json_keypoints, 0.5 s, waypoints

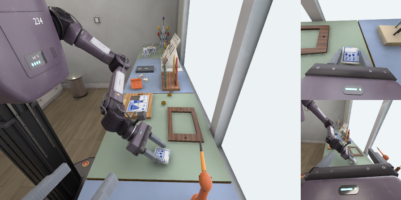R 364 -302 248, 33 94 -7, 91 -30 29, 110. L 498 -96 40, 78 -17 -60, -21 -98 0, 56. Base. Camera 494 -423 482, -6 84 -54, 100 5 -4
{"right": {"points": [324.8, -415.1, 256.5, 304.8, -282.8, 229.8, 423.3, -321.2, 266.9]}, "left": {"points": [403.7, -75.5, 111.9, 489.6, -132.8, 39.9, 505.5, -58.8, 39.9]}, "base": [0.0, 0.0, 0.000]}

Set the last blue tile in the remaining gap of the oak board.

{"right": {"points": [324.4, -414.8, 256.9, 304.5, -282.6, 229.7, 422.9, -320.9, 267.2]}, "left": {"points": [380.0, -6.5, 141.6, 466.7, -60.9, 70.0, 481.4, 7.2, 69.9]}, "base": [-0.2, 0.2, 0.000]}
